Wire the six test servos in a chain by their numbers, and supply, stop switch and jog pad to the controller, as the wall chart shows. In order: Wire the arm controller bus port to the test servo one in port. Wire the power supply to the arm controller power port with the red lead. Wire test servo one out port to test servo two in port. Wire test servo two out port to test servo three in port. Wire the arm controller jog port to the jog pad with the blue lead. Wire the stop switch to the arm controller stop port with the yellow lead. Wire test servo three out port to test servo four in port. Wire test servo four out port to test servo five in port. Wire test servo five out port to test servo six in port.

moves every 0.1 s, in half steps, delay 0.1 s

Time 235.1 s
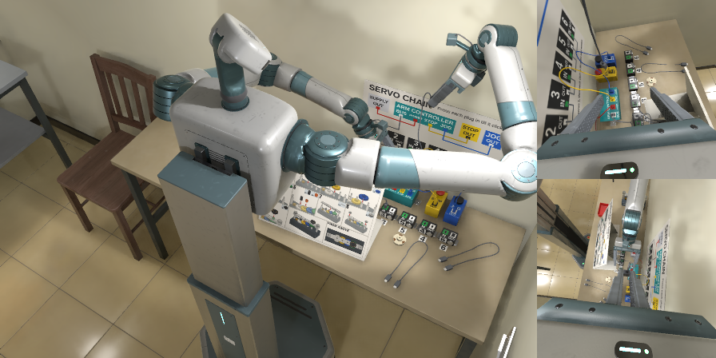C549 R601744527463590524554500584013e623720434 L583832538548582469446500416108e478760600

hold
hold
hold
hold
hold
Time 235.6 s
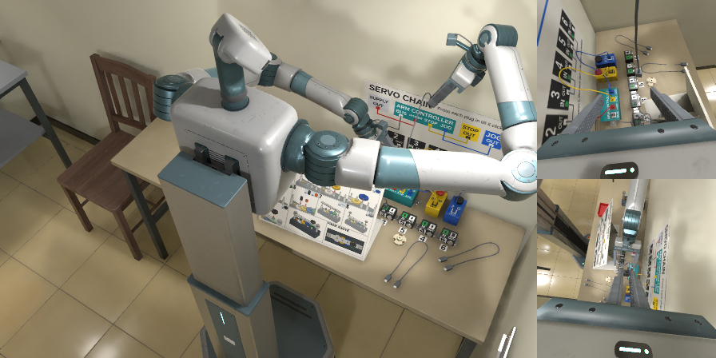C549 R601744527463590524554500584013e623720434 L583832538548582469446500416108e478760600

hold
hold
hold
hold
hold
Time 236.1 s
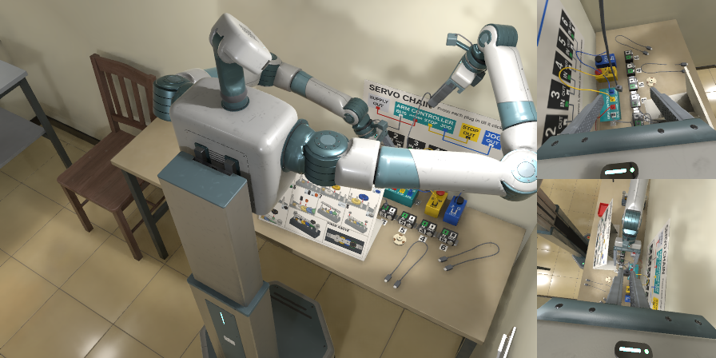C549 R601744527463590524554500584013e623720434 L583832538548582469446500416108e478760600

hold
hold
hold
hold
hold
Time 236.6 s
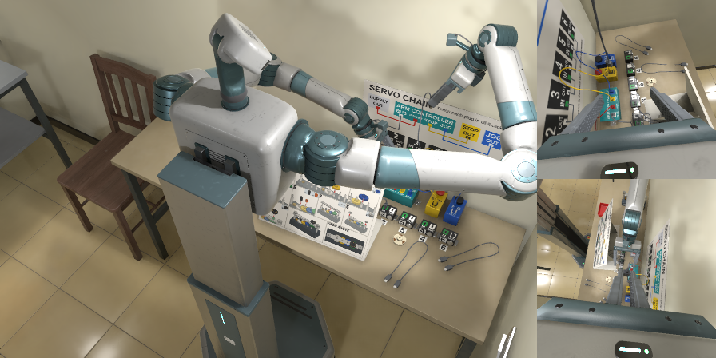C549 R601744527463590524554500584013e623720434 L583832538548582469446500416108e478760600

hold
hold
hold
hold
hold
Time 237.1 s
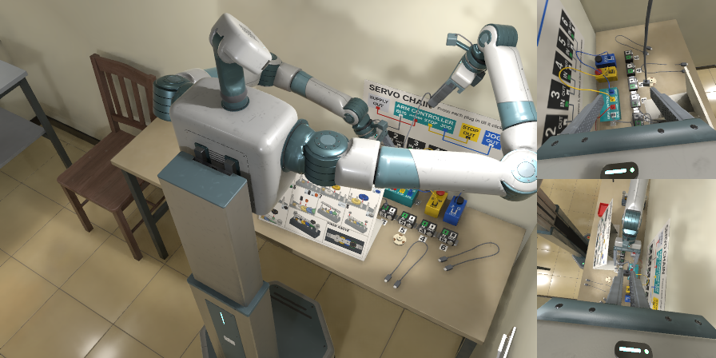C549 R601744527463590524554500584013e623720434 L583832538548582469446500416108e478760600

hold
hold
hold
hold
hold
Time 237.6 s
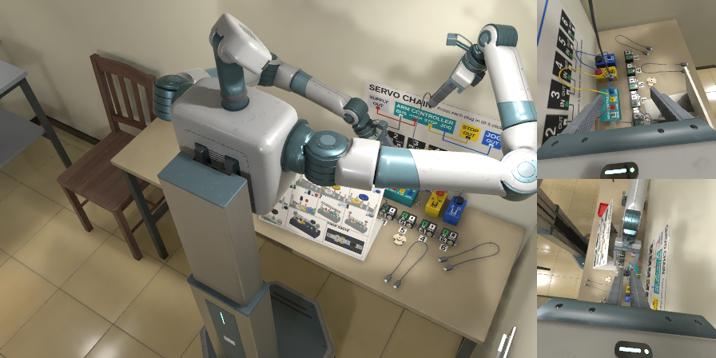C549 R601744527463590524554500584013e623720434 L583832538548582469446500416108e478760600

hold
hold
hold
hold
hold
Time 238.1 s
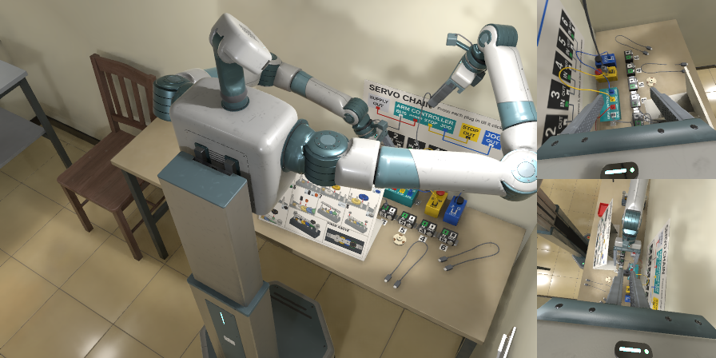C549 R601744527463590524554500584013e623720434 L583832538548582469446500416108e478760600

hold
hold
hold
hold
hold
